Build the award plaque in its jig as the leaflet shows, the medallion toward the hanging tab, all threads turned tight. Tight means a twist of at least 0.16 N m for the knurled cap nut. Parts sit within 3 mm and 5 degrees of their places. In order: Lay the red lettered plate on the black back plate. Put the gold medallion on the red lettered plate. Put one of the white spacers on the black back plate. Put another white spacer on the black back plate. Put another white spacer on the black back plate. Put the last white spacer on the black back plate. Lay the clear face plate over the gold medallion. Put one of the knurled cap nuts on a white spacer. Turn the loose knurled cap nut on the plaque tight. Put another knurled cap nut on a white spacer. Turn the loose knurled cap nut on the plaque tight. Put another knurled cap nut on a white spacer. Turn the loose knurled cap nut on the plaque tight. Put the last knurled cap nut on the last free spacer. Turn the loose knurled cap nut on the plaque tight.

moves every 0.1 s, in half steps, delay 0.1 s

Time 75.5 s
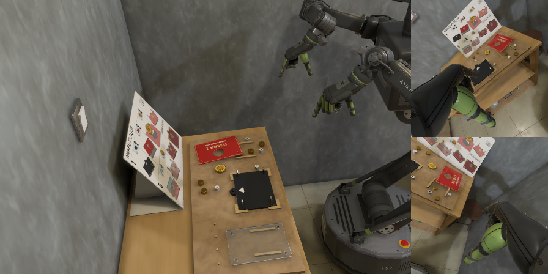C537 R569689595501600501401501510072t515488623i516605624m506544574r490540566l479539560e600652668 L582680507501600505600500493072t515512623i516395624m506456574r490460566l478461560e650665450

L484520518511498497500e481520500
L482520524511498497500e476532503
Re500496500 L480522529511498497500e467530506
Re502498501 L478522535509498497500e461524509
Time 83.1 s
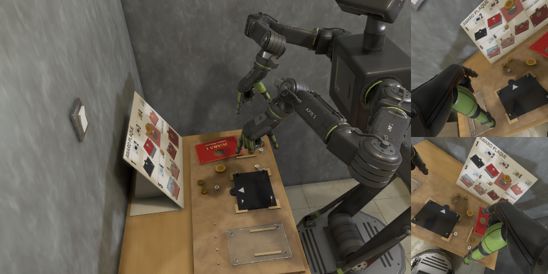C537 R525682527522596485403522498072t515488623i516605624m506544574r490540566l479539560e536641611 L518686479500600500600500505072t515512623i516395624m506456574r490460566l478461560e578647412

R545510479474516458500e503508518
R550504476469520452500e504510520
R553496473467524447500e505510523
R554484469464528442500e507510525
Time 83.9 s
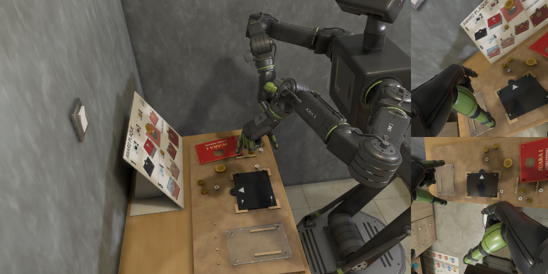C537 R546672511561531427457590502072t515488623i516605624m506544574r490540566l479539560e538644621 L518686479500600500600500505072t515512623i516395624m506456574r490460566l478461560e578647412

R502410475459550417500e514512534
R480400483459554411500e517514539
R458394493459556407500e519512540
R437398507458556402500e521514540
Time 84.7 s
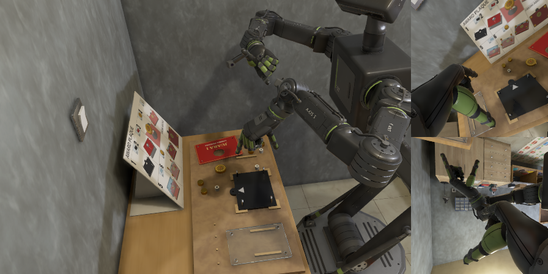C537 R516632513456456422560550438072t515488623i516606624m506544574r490540566l479539560e547648637 L518686479500600500600500505072t515512623i516395624m506456574r490460566l478461560e578647412

R384492584462556397500
R393518596462554397500 L502498501
R408542601463554400500e529510533
R426560604465554400500e528514530
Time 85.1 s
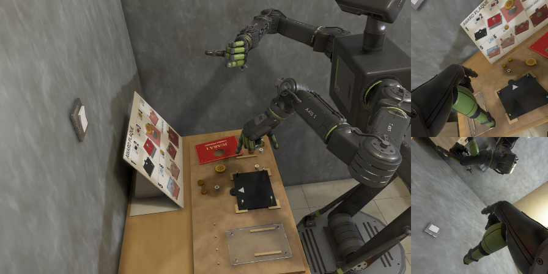C537 R490637534409495460541486410072t515488623i516606624m506544574r490540566l479539560e554650645 L518686479500600500600500505072t515512623i516395624m506456574r490460566l478461560e578647412

R446576602468552405500e527514528
R468586599470550410500
R489590593473548415500
R506590586476546419500
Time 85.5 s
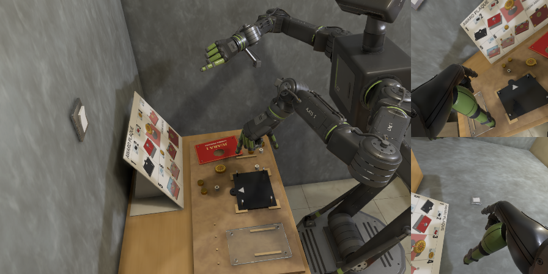C537 R482658557416554490483456412072t515488623i516606624m506544574r490540566l479539560e560652651 L518686479500600500600500505072t515512623i516395624m506456574r490460566l478461560e578647412

R522584574480542424500
R535578566482538431500
R544570558485536436500
R548562551489534442500
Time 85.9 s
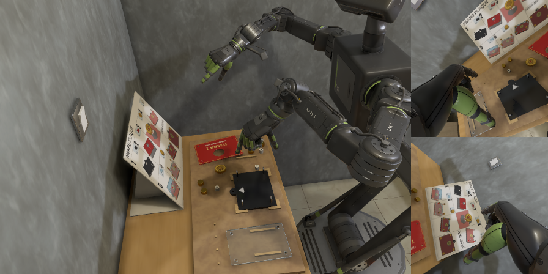C537 R490677573454589500437467430072t515488623i516606624m506544574r490540566l479539560e566653655 L518686479500600500600500505072t515512623i516395624m506456574r490460566l478461560e578647412

R550550541491528449500
R548542534493524456500
R546534527495520463500
R539526521497518470500
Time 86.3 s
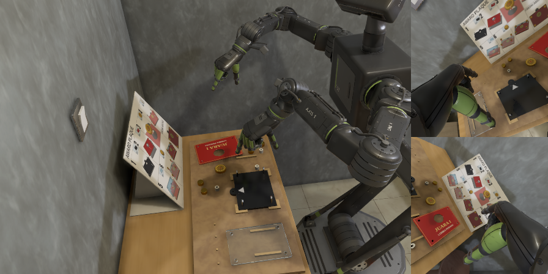C537 R502687581486599500417489446072t515488623i516606624m506544574r490540566l479539560e570654658 L518686479500600500600500505072t515512623i516395624m506456574r490460566l478461560e578647412

R532516517499514477500
R523510512499508483500
R513504506499504491500
R506500502
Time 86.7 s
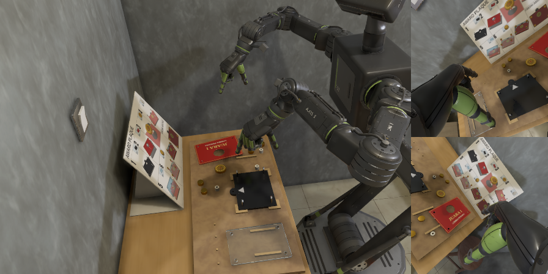C537 R507690584500600500412500452072t515488623i516606624m506544574r490540566l479539560e571654659 L518686479500600500600500505072t515512623i516395624m506456574r490460566l478461560e578647412

hold
R503498499
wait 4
R504496499
hold
hold
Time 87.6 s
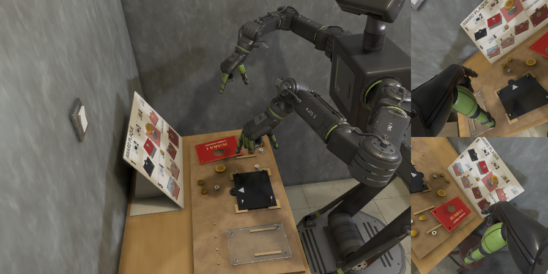C537 R508690584500600500412500452072t515488623i516606624m506544574r490540566l479539560e571654659 L518686479500600500600500505072t515512623i516395624m506456574r490460566l478461560e578647412

hold
R490508497500498500500t500510501i499490501 L500508513500496500500t500490501i500510501
R481518494500496500500t500512501i499489501 L498518525500492500500t500488501i500511501
R477522493500496500500t500513501i500487501 L498524533500490500500t500487501i500513501
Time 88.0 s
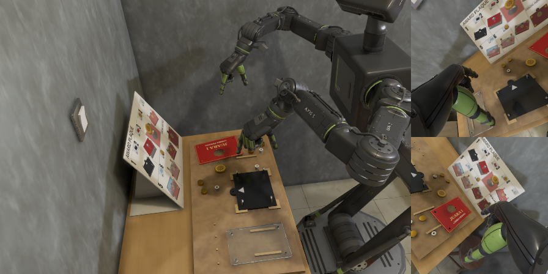C537 R506692583500600500413500451059t515496624i515597625m506544574r490540566l479539560e570654658 L518688482500600500600500508059t515504624i516403625m506456574r490460566l478461560e575647413

R477522493500496500500t500510497i500487490 L496526537500488500500t500490497i499513490
R476526490500494500500t500511491i500487486 L498528539500486500500t500489491i500514486
R474530489500492500500t501513483i501489484 L497530541500484500500t501487483i501512484
R470530488499490502500t501510485i502490490 L497534543500482500500t500490485i501510490
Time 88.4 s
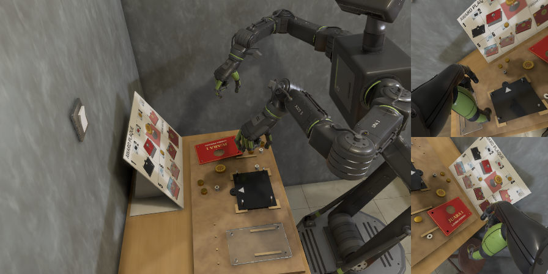C537 R500699581500600500415500447036t516511616i515580612m506544574r490540566l479539560e565656655 L517695490500600500598500519035t516489616i516421612m506456574r490460566l478461560e565648421

R468532488499490502500t501511490i502489496 L496534545499480502500t500489490i501510496
R468532488500490500500t500511496i501490499 L495534547499482502500t501489496i501509499
R468532488500490500500t501511499i500495500 L495534547500482500500t502489499i501505500e452508558
R468532488499492502500t501509500i501495500 L496534545500482500500t502491500i501505500e456508559
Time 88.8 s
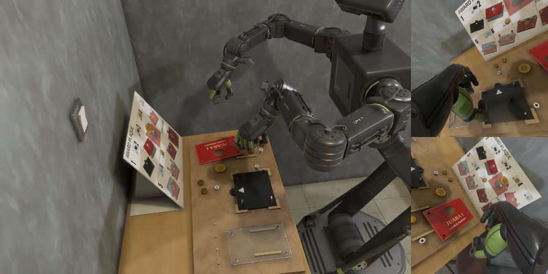C537 R492706578500600500420500440017t517524606i517569608m506544574r490540566l479539560e560659652 L515703500500600500595500533017t517476606i517431608m506456574r490460566l478461560e553650433

R470532488499492502500t500498500i501497499 L498534546500482500500t499502500i500502499
R468530488499490502500t500502498i502491496m500500498r500500498l500500498 L496532545500482500500t499498498i501509496m500500498r500499498l501500498
R468534488499490502500t500499500i500498500m501500500r500499500l501500500 L497534543499482502500t500501500i500502500m500500501r500499500l501500500
R468532488499490502500t500502500m500500501r500500501 L497534543499482502500t501498500m500500501r500500501
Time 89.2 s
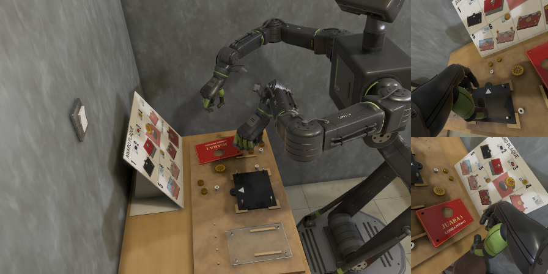C537 R485714576500600499424499435011t517527606i519562606m506544573r490540565l479539559e555663647 L514710511499600500589501545011t517473606i518438606m506457573r490459565l479461559e545654446

R468532488502490501500t500501500i499500501m500500501r500500501l500500501 L496534545500482500500t501499500i500501501m500500501r500500501e473510563
R467532485502492501500t501509497i501492497m500500498r500501498l500500498 L496534545500482500500t501491497i502508497m500500497r500500498l500500498e477496570
R467532485499492502500t500502499i500498499m500500499r500500499l500500499e474516470 L496534545500482500500t500498499i500502499m500500499r500500499l500500499e480504569
R468532488499490502500t500500501i499503501m500500501r500500501l500500501 L496534545500482500500t500500501i499497501m500500501r500500501l500500501
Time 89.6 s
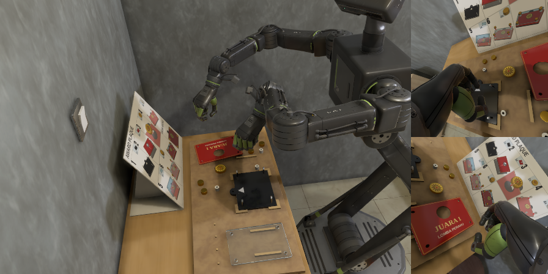C537 R477722573500600500429500429004t518532604i519559605m506543573r490540565l479539558e550667641 L512719521500600499582501557003t518468604i519441605m506457572r490460565l479461558e539656461

R468528488499490502500i499506502l500500501 L496532545499482502500m500500502l500500501
R471536486500492500500r500500501 L497536543500482500500r500500501
R471532486499492502500 L497534543502482501500
R473532487499490502500 L497534541502484501500
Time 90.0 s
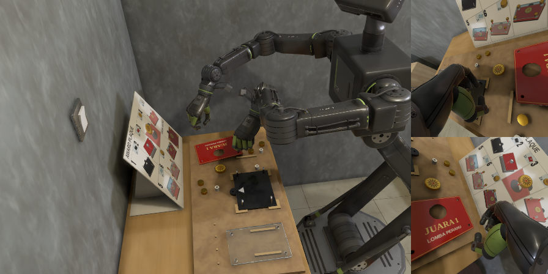C537 R470729571500600499434499424009t517530606i518565607m506543574r490540566l478539559e545671634 L511726531499600499573501568009t518470606i518436608m506457574r490460566l479461560e537663474

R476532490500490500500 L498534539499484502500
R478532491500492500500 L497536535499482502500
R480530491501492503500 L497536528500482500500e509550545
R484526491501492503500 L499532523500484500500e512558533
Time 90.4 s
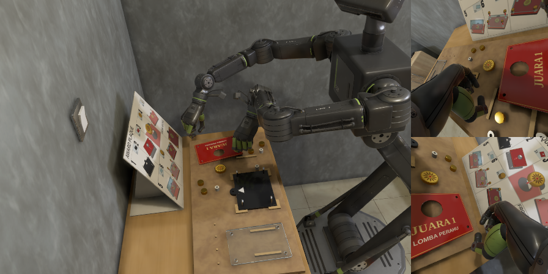C537 R464737569500600499440499420010t517529606i518565607m506543574r490540566l478539559e542676627 L510735539499600498563502577009t518471606i518436608m506457574r490460566l479461560e538671486

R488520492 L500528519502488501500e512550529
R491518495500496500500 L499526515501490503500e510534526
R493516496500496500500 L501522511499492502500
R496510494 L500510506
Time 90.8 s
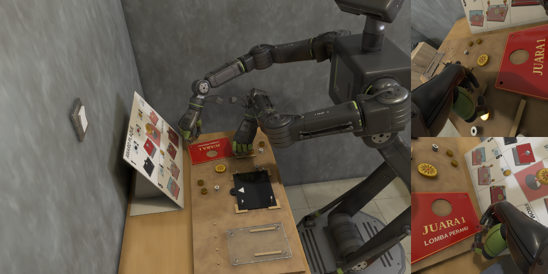C537 R462742568500600499443499418010t517529606i518565607m506543574r490540566l478539559e540679622 L509741543499600498557502582009t518471606i518436608m506457574r490460566l479461560e540679491

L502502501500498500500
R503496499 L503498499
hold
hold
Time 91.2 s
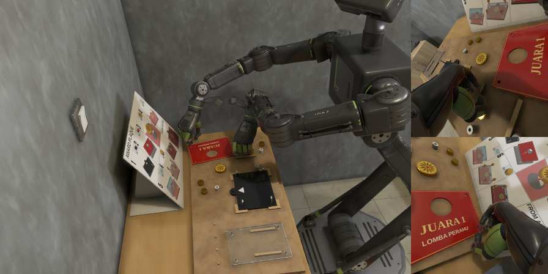C537 R461742568500600499443499418010t517529606i518565607m506543574r490540566l478539559e540680621 L509741543499600498556502583009t518471606i518436608m506457574r490460566l479461560e540680492

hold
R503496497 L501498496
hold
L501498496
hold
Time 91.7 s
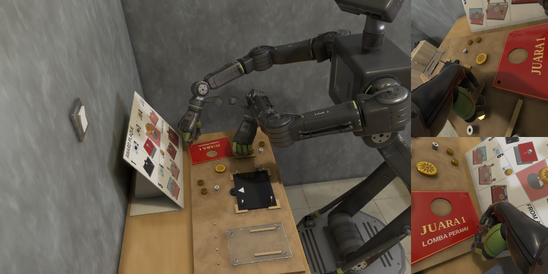C537 R461742568500600499443499418010t517529606i518565607m506543574r490540566l478539559e540679621 L509742543499600498556502583009t518471606i518436608m506457574r490460566l479461560e540680492

hold
R483494501500488500500 L489494503502498501500
R466494500500478500500 L475492507
R470498496500478500500 L477496507500498500500
R480502498502484501500 L484500503
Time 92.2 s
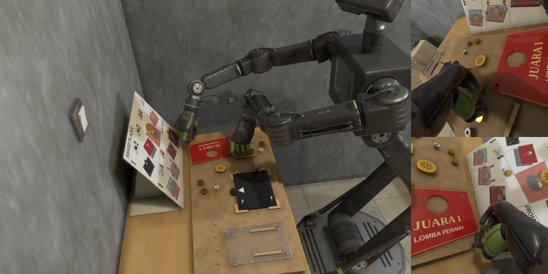C537 R456742568500600498452499412010t517529606i518565607m506543574r490540566l478539559e535680609 L505741544499600499555502583009t518471606i518436608m506457574r490460566l479461560e541679494

R487502500501486503500 L489502503
R498500499499488502500 L493502502
R505498497
hold
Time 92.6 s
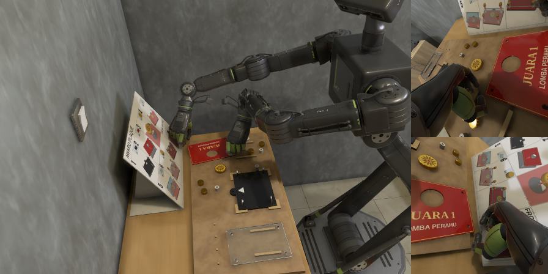C537 R453743568499600498461498408010t517529606i518565607m506543574r490540566l478539559e533677594 L503742545499600498555502584009t518471606i518436608m506457574r490460566l479461560e541679496

hold
hold
hold
hold
